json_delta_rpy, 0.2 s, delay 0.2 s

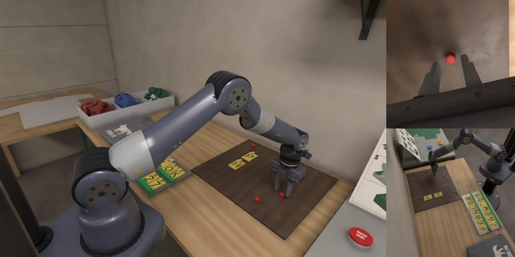R 515 -397 44, 0 0 -100, -41 -91 0, 36. Base. Camera -200 -370 625, 80 40 -45, 44 -90 -1

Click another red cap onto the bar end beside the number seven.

{"arm": {"position": {"x": 0.5, "y": -0.6, "z": -7.8}}}
